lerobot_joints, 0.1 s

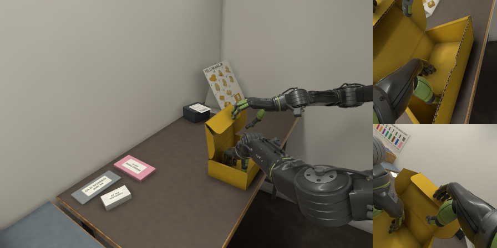R joints 45 49 -53 112 12 -41 54, 587 -153 987, 58 20 -79, 74 26 62, 55, tips 15 12 124, 21 81 125, 4 82 125, -13 84 121, -27 84 109. L joints 71 11 -91 66 69 -41 9, 566 -62 817, 1 -1 -100, -63 78 -1, 71, tips 15 -3 124, 21 -89 125, 4 -90 126, -12 -90 121, -28 -91 109. Torso joints 423. Base. Camera 422 644 1396, 41 -79 -46, -90 -44 -4
{"right_j1.pos": 45.1, "right_j2.pos": 48.9, "right_j3.pos": -53.1, "right_j4.pos": 112.0, "right_j5.pos": 11.6, "right_j6.pos": -40.5, "right_j7.pos": 53.8, "right_grip.pos": 57, "right_thumb_x.pos": 14.9, "right_thumb_y.pos": 11.8, "right_thumb_z.pos": 124.1, "right_index_x.pos": 20.6, "right_index_y.pos": 81.0, "right_index_z.pos": 125.2, "right_middle_x.pos": 4.4, "right_middle_y.pos": 81.6, "right_middle_z.pos": 125.1, "right_ring_x.pos": -12.8, "right_ring_y.pos": 83.8, "right_ring_z.pos": 121.4, "right_little_x.pos": -27.4, "right_little_y.pos": 84.4, "right_little_z.pos": 108.9, "left_j1.pos": 70.5, "left_j2.pos": 10.9, "left_j3.pos": -90.8, "left_j4.pos": 66.0, "left_j5.pos": 68.5, "left_j6.pos": -40.8, "left_j7.pos": 8.6, "left_grip.pos": 74, "left_thumb_x.pos": 15.0, "left_thumb_y.pos": -3.4, "left_thumb_z.pos": 124.3, "left_index_x.pos": 21.3, "left_index_y.pos": -89.0, "left_index_z.pos": 125.2, "left_middle_x.pos": 4.4, "left_middle_y.pos": -90.0, "left_middle_z.pos": 125.6, "left_ring_x.pos": -12.1, "left_ring_y.pos": -90.3, "left_ring_z.pos": 121.3, "left_little_x.pos": -27.9, "left_little_y.pos": -91.2, "left_little_z.pos": 108.6, "t1.pos": 423.4, "forward.pos": 0.0, "left.pos": 0.0, "turn_left.pos": 0.0}

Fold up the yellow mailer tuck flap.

{"right_j1.pos": 48.3, "right_j2.pos": 49.7, "right_j3.pos": -54.8, "right_j4.pos": 112.4, "right_j5.pos": 14.0, "right_j6.pos": -41.7, "right_j7.pos": 54.1, "right_grip.pos": 57, "right_thumb_x.pos": 15.4, "right_thumb_y.pos": 10.9, "right_thumb_z.pos": 124.0, "right_index_x.pos": 20.6, "right_index_y.pos": 81.3, "right_index_z.pos": 125.3, "right_middle_x.pos": 4.5, "right_middle_y.pos": 82.1, "right_middle_z.pos": 124.9, "right_ring_x.pos": -12.8, "right_ring_y.pos": 80.8, "right_ring_z.pos": 121.4, "right_little_x.pos": -27.4, "right_little_y.pos": 84.4, "right_little_z.pos": 108.8, "left_j1.pos": 70.0, "left_j2.pos": 10.6, "left_j3.pos": -91.1, "left_j4.pos": 65.3, "left_j5.pos": 68.9, "left_j6.pos": -41.0, "left_j7.pos": 8.1, "left_grip.pos": 58, "left_thumb_x.pos": 14.7, "left_thumb_y.pos": -5.8, "left_thumb_z.pos": 124.7, "left_index_x.pos": 21.4, "left_index_y.pos": -89.1, "left_index_z.pos": 125.1, "left_middle_x.pos": 4.4, "left_middle_y.pos": -85.0, "left_middle_z.pos": 125.6, "left_ring_x.pos": -12.2, "left_ring_y.pos": -90.0, "left_ring_z.pos": 121.3, "left_little_x.pos": -28.0, "left_little_y.pos": -91.4, "left_little_z.pos": 108.7, "t1.pos": 423.6, "forward.pos": 0.1, "left.pos": -0.1, "turn_left.pos": 0.0}
